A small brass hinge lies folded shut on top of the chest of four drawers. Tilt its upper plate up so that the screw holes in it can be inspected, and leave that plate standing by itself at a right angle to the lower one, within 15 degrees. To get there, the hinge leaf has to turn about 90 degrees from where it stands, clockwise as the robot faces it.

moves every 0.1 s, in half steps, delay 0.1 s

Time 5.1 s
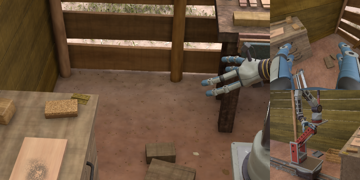C541 R558717522424549543552505585126t518426647i518574647m482574647r482426647e604592491

hold
B505500500
B518500500
B534500500
B547500500
B552500500
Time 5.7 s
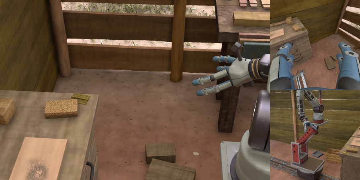C541 R549717523424549543552505585126t518426647i518574647m482574647r482426647e597592492

B549500500
B539500500
B524500500
hold
hold
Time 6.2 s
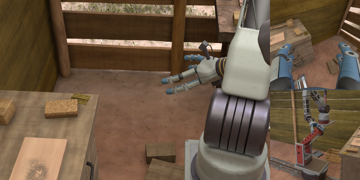C541 R528717525424549543552505585126t518426647i518574647m482574647r482426647e575592493

hold
hold
hold
R493500502501498496500t500501500i500499500m500499500r500501500
R486500504504496493500t500504500i500496500m500496500r500504500
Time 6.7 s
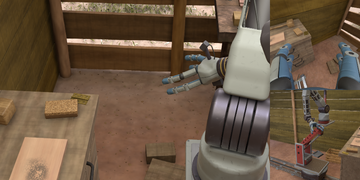C541 R529717525424549543552505585126t518426647i518574647m482574647r482426647e575592493

R473500506506490487500t500508500i500492500m500492500r500508500
R462500509509486481500t500510500i500490500m500490500r500510500
R450498514511482475500t500510500i500490500m500490500r500510500
R444498515511480472500t500508500i500490500m500490500r500510500
R441498515511478472500t500506500i500489500m500489500r500511500
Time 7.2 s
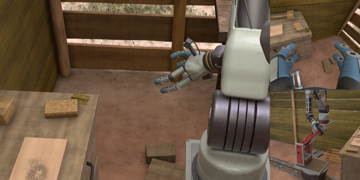C541 R519717527429559538541490591107t518439647i518561647m482561647r482439647e564588492

R443500516511478472500t500505500i500489500m500489500r500511500
R443500516511476472500t500506500i500489500m500489500r500511500
R441502515511474472500t500507500i500489500m500489500r500511500
R441502515510474474500t500508500i500489500m500489500r500511500
R443502516508474475500t500508500i500489500m500489500r500511500
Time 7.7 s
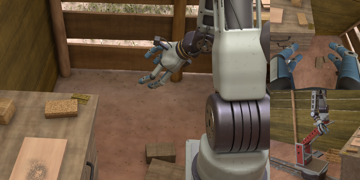C541 R503718531438572530515473595081t518448647i518545647m482545647r482455647e546582486

R443502516507474474500t500508500i500496500m500496500r500504500
R441502515507472474500t500508500i500495500m500495500r500505500
R441504515507472477500t500508500
R443506516506472478500t500502500i500493499m500493499r500507499
R443506516506470478500t500512498i500479495m500479495r500521495
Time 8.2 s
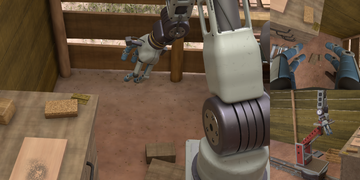C541 R488719535449584521484467593060t518461647i518536647m482536647r482464647e533581483

R443506516504468477500t500502500i500501500m500501500r500499500
R441508515503468479500t500502500i500505501m500505501r500495501
R440508516502468480500i500511502m500511502r500489502
R443510516502468480500
R443512516500468482500
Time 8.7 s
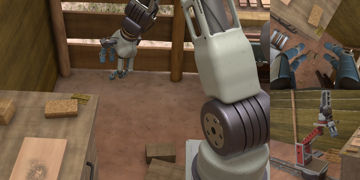C541 R473721539462592510452471583054t518464647i518535647m482535647r482465647e521585484

R443514513500468482500
R444516515499466483500
R444518515499466483500
R444520515496466483500
R446522513495466485500
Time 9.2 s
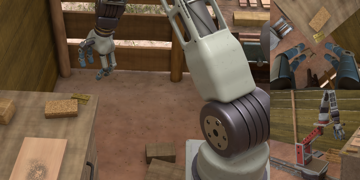C541 R458725543477597500425482563055t518464647i518536647m482536647r482464647e509595488

R447526515496466486500
R448530513495464488500
R453534511493466486500
R464534511494472489500
R473530506495478493500
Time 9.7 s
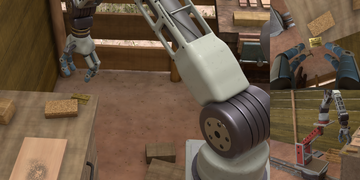C541 R445733546492599490407496537055t518464647i518536647m482536647r482464647e496611493

R486520504497484495500
R490512502497490497500
R496506502
hold
hold
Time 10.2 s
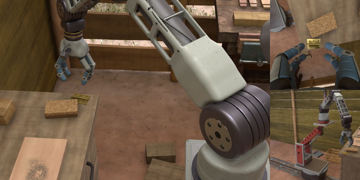C541 R442737546496599486404500527055t518464647i518536647m482536647r482464647e491619495

hold
R501502499504500498500
R500506497508500497500
R498514493514500496500
R499522492521500494500
R502526489526500491500
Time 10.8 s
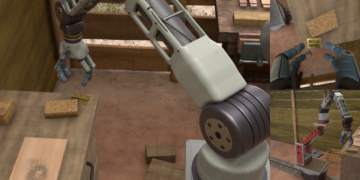C541 R442739546498600492404500527055t518464647i518536647m482536647r482464647e490618494

R502528489529500491500
R499530489531500492500
R501532490532500491500
R499532492532500491500
R499532492531498492500
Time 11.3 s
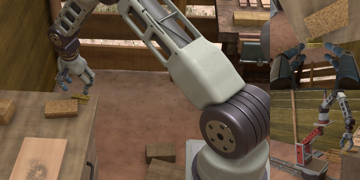C541 R443746544506598519404500527055t518464647i518536647m482536647r482464647e484616487

R500526494525498493500
R498520496521500494500
R499514499515500495500
R500510500508500497500
hold
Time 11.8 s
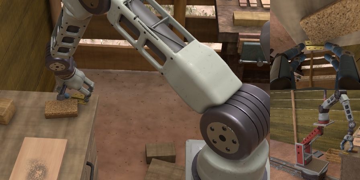C541 R442753543511591539404500527055t518464647i518536647m482536647r482464647e478619483

hold
R500500500501500501500
hold
hold
hold
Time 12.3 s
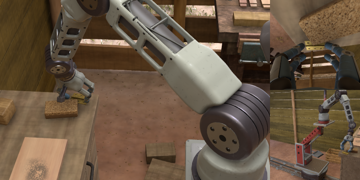C541 R442753543511591541404500527055t518464647i518536647m482536647r482464647e477620482

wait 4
R500502500
R500506500
R500510500
R500510500
R500510500
R500510500500502500500
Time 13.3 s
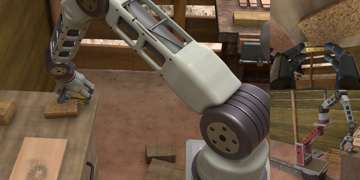C541 R442755543511591541404500527055t518464647i518536647m482536647r482464647e477621483

R500512500
R500512500
R501500499
hold
hold
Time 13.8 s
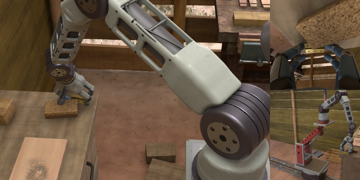C541 R442756543511591541404499528055t518464647i518535646m482536647r482464647e477622483

hold
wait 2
R502500504
hold
R502500504
hold
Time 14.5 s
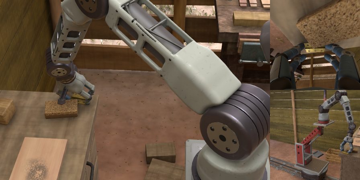C541 R443756544511591541404500527056t518464647i518536647m482536647r482464647e477622483

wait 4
R499500499
hold
hold
hold
Rt500504500i500497500m500496500r500504500
R500502500t500505500i500495500m500495500r500505500
Rt500505500m500495500r500505500
Rt500505500i500495500m500495500r500505500
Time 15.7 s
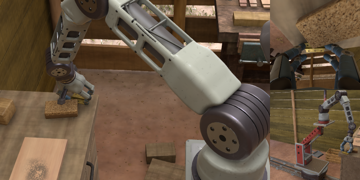C541 R442756544511591541404500527051t518468647i518534647m482532647r482468647e477622483

Rt500505500i500495500m500495500r500505500
Rt500505500i500495500m500495500r500505500
Rt500501500i500499500m500495500r500505500
Rm500495500r500505500
Ri500499500m500495500r500505500
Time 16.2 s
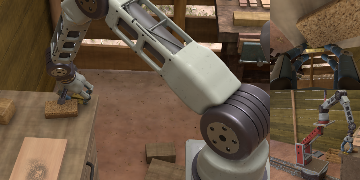C541 R442756544511591541404499527045t518471647i518533647m482526647r482474647e477622483

Rm500495500r500505500
Rm500495500r500505500
Rm500495500r500505500
Rm500495500r500505500
Rm500495500r500505500
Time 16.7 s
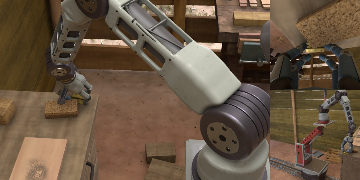C541 R442756544511591541404499527045t518471647i518533647m482519647r482481647e477622483

Rm500495500r500505500
Rm500495500r500505500
Rm500495500r500505500
Rm500495500r500505500
Rm500495500r500505500
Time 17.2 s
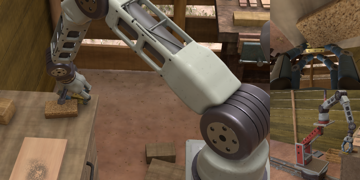C541 R443756544511591541404499527045t518471647i518533647m482512647r482488647e477622483

Rm500495500r500505500
Rm500494500r500506500
Rt500505499i500494499m500496498r500504498
hold
Rm500497497r500503497
hold
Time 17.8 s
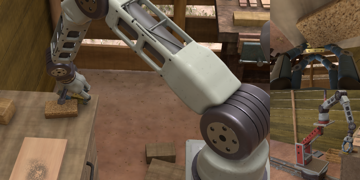C541 R443756544511591541404499527045t518471647i518533647m482507646r482493646e477622483

hold
R500498500
R499494501
R500488503
R502482504
R502480504
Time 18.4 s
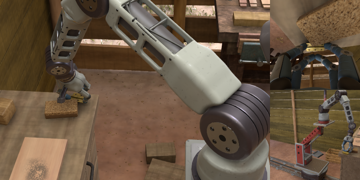C541 R443755544511591541404500527045t518472647i518533647m482507646r482493646e477621483

R500482506
R501482508
R502482510
R503486508
R502492507
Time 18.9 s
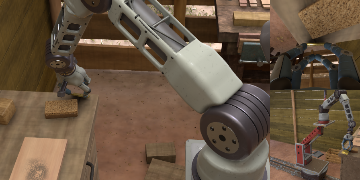C541 R443750546511591541404500527045t518472647i518533647m482507646r482493646e479618483

R502496504
hold
hold
hold
R500500500497500500500t500506498i500493498m500496498r500504498
R499500501494500500500i500491498m500495498r500505498
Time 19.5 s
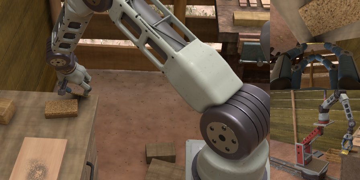C541 R443749547511591541404500527045t518472647i518533647m482507646r482493646e479618483

R500500503490500502500
R502502504486500504500m500495498r500505498
R502504507481500507500t500506499
R503504508475500507500
R503504508473500506500
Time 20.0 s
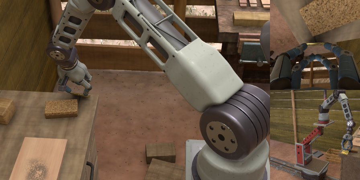C541 R443749547509595531404500527045t518472647i518533647m482506645r482494645e482618486

R503506508472500507500
R501506508474500509500
R502506510474500509500t500507498i500490498m500494497r500506497
R502506507474500509500i500491498m500495498r500505498
R503506508474500509500
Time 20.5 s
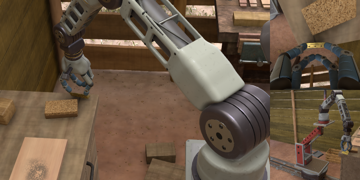C541 R444751549502600506404500527045t518472647i518533647m482506645r482494645e487623494

R502506507472500507500
R502510507472500507500
R502508507475500507500
R502506507475500507500
R502506504475500507500
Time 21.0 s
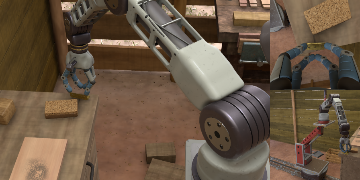C541 R444753550495598482404500527045t518472647i518533647m482506645r482494645e491633502

R503508505479500506500
R502506504486500504500
R500504503492500503500
hold
R500500500499500501500
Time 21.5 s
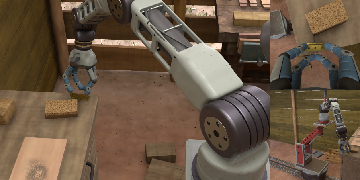C541 R444754551491594466404500527045t518472647i518533647m482506645r482494645e493642507

hold
hold
hold
hold
R500502500
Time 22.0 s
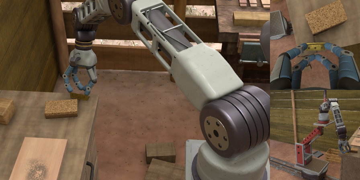C541 R444754551490593466404500527045t518472647i518533647m482506645r482494645e494643507

hold
R500502500
R500502500
R500504500
R500500500
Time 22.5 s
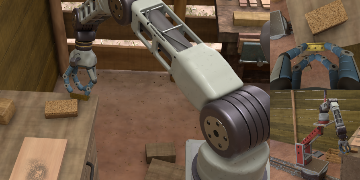C541 R444755551490593466404500527045t518472647i518533647m482506645r482494645e494643507

hold
hold
hold
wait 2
Rt500493500i500504500m500504500r500496500
Rt500491500i500506500m500503500r500497500
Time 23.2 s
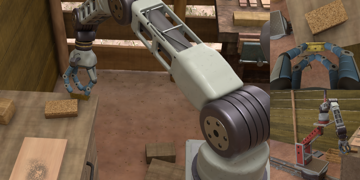C541 R444755551490593466404500527045t518472647i518533647m482506645r482494645e494643507

Rt500490501
Rt500492500i500504500m500504500r500496500
Rt500497500i500501500m500504500
Rt500500499i500499500m500504500r500496500
Rm500505501r500495501
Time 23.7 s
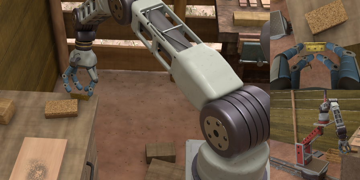C541 R444755551490593466404500527062t518461647i518539647m482512645r482489645e494643507

Rt500501500m500505501r500495501
Rm500505501r500495501
Rm500505500r500495500
Rm500505500r500495500
hold
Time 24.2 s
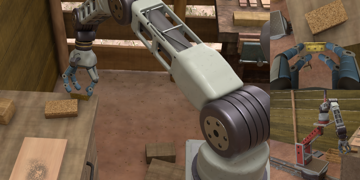C541 R444755551490593466404500527060t518462647i518538647m482518646r482482646e494643507

R500498500
R500490500499500499500
R501478501
R502456504497500500500
R502438507496500502500
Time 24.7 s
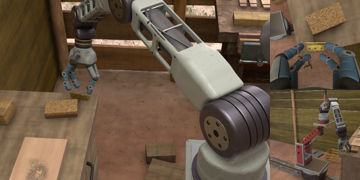C541 R445751551491593465404500527060t518462647i518538647m482521646r482479646e494642507

R501436511493500502500
R502444513
R504460511496500502500
R503474508
R502490504
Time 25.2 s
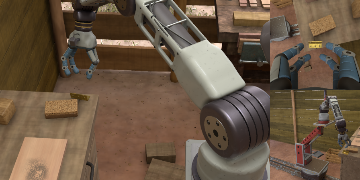C541 R445737553489591461404500527060t518462647i518538647m482521646r482479646e496636507

R500496500
hold
hold
Rt500502500i500498500m500515500r500485500
Rt500498500i500502500m500518500r500481500
Rt500495500i500505500m500520500r500480500
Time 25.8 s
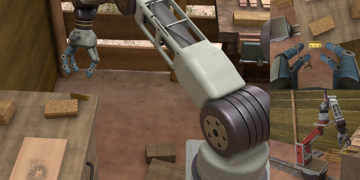C541 R445736554489591461404500527059t518463647i518538647m482523646r482477646e497636507

Rt500491500i500509500m500516500r500484500
Rt500491500i500509500m500512500r500489500
Rm500507500r500493500
hold
hold
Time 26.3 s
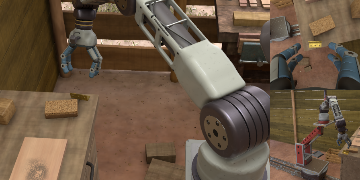C541 R445736554489591461404500527077t518453647i518546647m482547647r482454646e497636507

hold
hold
hold
hold
hold
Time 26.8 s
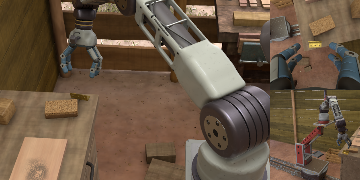C541 R445736554489591461404500527079t518452647i518547647m482548646r482452646e497636507

hold
hold
